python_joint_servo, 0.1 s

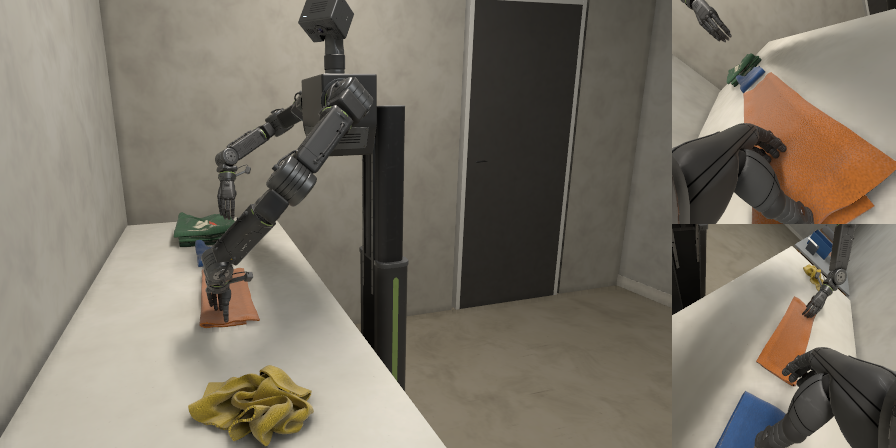R joints 39 76 -69 109 89 -52 -55, 370 -317 1003, -4 -23 -97, 17 96 -24, 70, tips 12 -2 104, 17 81 106, 3 80 105, -10 81 102, -23 80 90. L joints 48 34 -98 56 130 -37 -101, 440 176 818, 0 0 -100, 0 100 0, 69, tips 12 2 105, 18 -80 105, 4 -80 105, -11 -80 102, -23 -81 89. Torso joints 933. Base. Camera 480 1436 1372, -27 -93 -24, -96 29 -2
right.servo_j([0.680, 1.328, -1.208, 1.911, 1.555, -0.902, -0.961])
right.gripper.move(0.070)
right.move_thumb(0.012, -0.002, 0.104)
right.move_index(0.017, 0.081, 0.106)
right.move_middle(0.003, 0.080, 0.105)
right.move_ring(-0.010, 0.081, 0.102)
right.move_little(-0.023, 0.080, 0.090)
left.servo_j([0.832, 0.587, -1.719, 0.982, 2.264, -0.654, -1.771])
left.gripper.move(0.069)
left.move_thumb(0.012, 0.002, 0.105)
left.move_index(0.018, -0.080, 0.105)
left.move_middle(0.004, -0.080, 0.105)
left.move_ring(-0.011, -0.080, 0.102)
left.move_little(-0.023, -0.081, 0.089)
torso.move(0.933)
base.move(0.000, 0.000, 0.000)

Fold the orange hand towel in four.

right.servo_j([0.680, 1.326, -1.208, 1.907, 1.556, -0.903, -0.962])
right.move_little(-0.023, 0.082, 0.089)
left.servo_j([0.827, 0.578, -1.715, 0.965, 2.266, -0.658, -1.778])
left.move_thumb(0.013, 0.002, 0.105)
left.move_index(0.017, -0.079, 0.105)
left.move_middle(0.003, -0.079, 0.105)
left.move_little(-0.023, -0.081, 0.090)
